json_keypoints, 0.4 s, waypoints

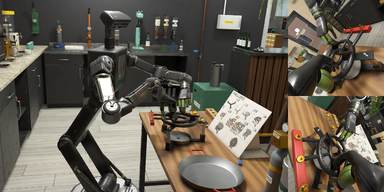R 421 -179 175, 19 -19 -97, 64 77 -2, 35, tips 15 22 124, 24 72 126, 6 71 125, -10 41 66, -22 40 59. L 501 -4 156, 19 -19 -96, 14 98 -17, 35, tips 15 -22 125, 24 -71 126, 6 -72 126, -10 -41 66, -22 -40 59. Base. Camera 527 -1689 734, -16 95 -28, 98 18 5
{"right": {"points": [399.0, -156.4, 291.0, 403.8, -199.5, 175.9, 438.7, -157.7, 174.6], "thumb": [15.3, 21.9, 124.2], "index": [23.8, 71.6, 125.7], "middle": [5.8, 71.3, 125.2], "ring": [-10.1, 40.7, 65.8], "little": [-21.8, 39.7, 58.7]}, "left": {"points": [478.1, 19.5, 271.5, 505.1, 23.2, 151.5, 497.6, -30.2, 160.7], "thumb": [14.8, -22.3, 124.6], "index": [24.1, -71.5, 125.6], "middle": [5.8, -72.5, 125.7], "ring": [-10.2, -40.9, 65.6], "little": [-21.5, -39.6, 58.6]}, "base": [0.0, 0.0, 0.000]}

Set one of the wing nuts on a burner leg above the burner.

{"right": {"points": [398.8, -155.8, 326.1, 403.3, -199.1, 211.0, 438.4, -156.9, 209.5], "thumb": [15.7, 21.3, 124.1], "index": [23.7, 71.6, 125.8], "middle": [6.6, 72.0, 125.5], "little": [-20.8, 38.7, 59.8]}, "left": {"points": [478.1, 20.0, 306.3, 504.9, 23.4, 186.3, 497.5, -29.3, 195.3], "thumb": [15.0, -23.0, 124.5], "index": [24.1, -71.4, 125.7], "middle": [5.8, -71.4, 125.7], "ring": [-10.2, -40.0, 65.8], "little": [-21.4, -38.6, 59.9]}}
